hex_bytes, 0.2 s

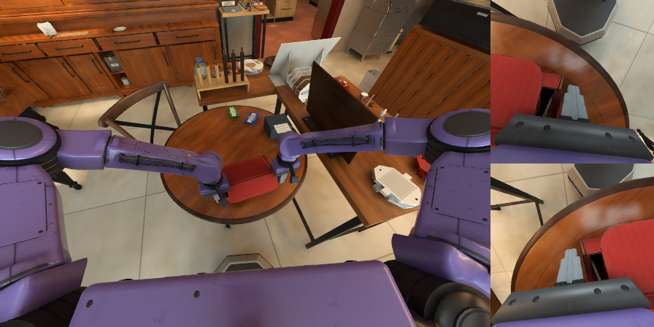R 150 603 343, 1 100 -4, -95 0 -32, 0. L -106 602 257, 1 100 -4, -95 -1 -32, 0. Base. Head -4 55. Camera 659, 0 82 57, 100 0 0

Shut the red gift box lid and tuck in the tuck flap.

7A27F169180494E7E7FFF79F80B68E8069507FEFFF800800800800800
